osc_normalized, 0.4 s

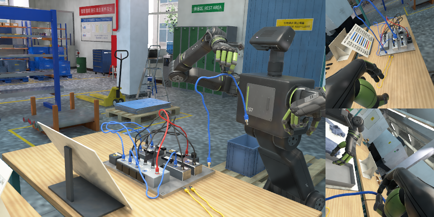R 386 113 496, 30 35 -89, 23 88 42, 0, tips 17 37 107, 20 51 108, 6 45 63, -10 43 56, -22 42 51. L 280 349 347, -18 -16 -97, -65 76 -1, 35, tips 15 -22 124, 24 -72 126, 6 -72 125, -10 -40 66, -22 -39 59. Base. Camera 1087 925 612, -47 -85 -23, -88 47 3

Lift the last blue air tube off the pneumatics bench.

[0.000, 0.000, 0.000, 0.000, 0.000, 0.000, 0.99, 0.000, 0.000, 0.000, 0.000, 0.000, 0.000, 0.000, 0.000, 0.000, 0.000, 0.000, 0.000, 0.000, 0.000, 0.000, 0.000, 0.000, 0.000, 0.000, 0.000, 0.000, 0.28, 0.000, 0.000, 0.000, 0.000, 0.000, 0.000, 0.000, 0.000, 0.000, 0.000, 0.000, 0.000, 0.000, 0.000, 0.000, 0.000, 0.000, 0.000]
